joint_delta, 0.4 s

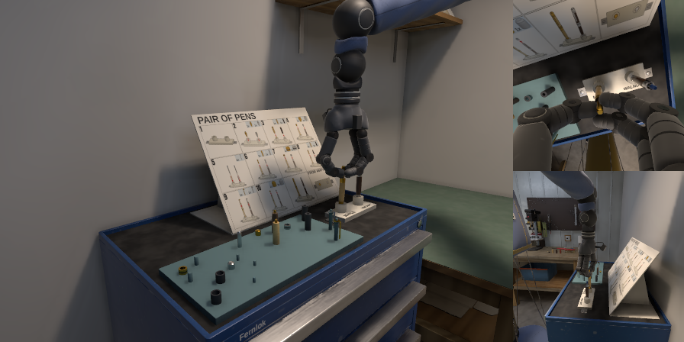R joints 116 54 -124 122 -71 6 -86, 634 -340 107, 0 0 -100, -49 -87 0, 0, tips 0 -11 159, 15 10 160, -15 3 157. Torso joints 819. Base. Camera 304 400 312, 62 -75 -23, -77 -63 -2

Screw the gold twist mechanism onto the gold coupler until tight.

R484500520493489500932501t500508496i500490494m500498499 B500500500
